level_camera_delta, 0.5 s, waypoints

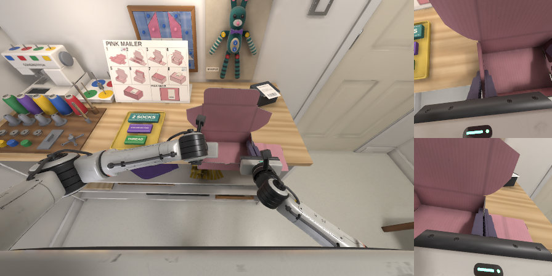R 181 514 366, 3 41 91, 100 1 -3, 3. L -30 515 328, 1 87 50, 100 1 -3, 9. Base. Head 0 52. Camera 551, 0 79 61, 100 0 0

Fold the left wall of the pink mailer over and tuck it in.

R498502498500499500497 L497507501500500499500 B500500500
